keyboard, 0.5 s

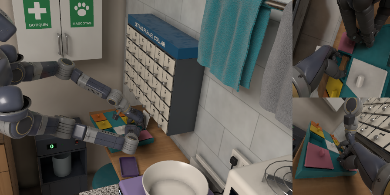R -23 926 1299, 7 83 55, -4 -55 83, 0, tips 14 49 121, 22 51 126, 4 50 125, -12 47 122, -27 49 109. L 10 944 1416, 6 96 28, -98 2 18, 31, tips 15 -15 124, 15 -79 126, 6 -44 74, -10 -40 66, -22 -39 59. Camera 965, 3 47 88, 100 -7 0

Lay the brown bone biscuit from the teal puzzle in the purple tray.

L> a1 x9 thumb 0 -7 1 index 0 8 0
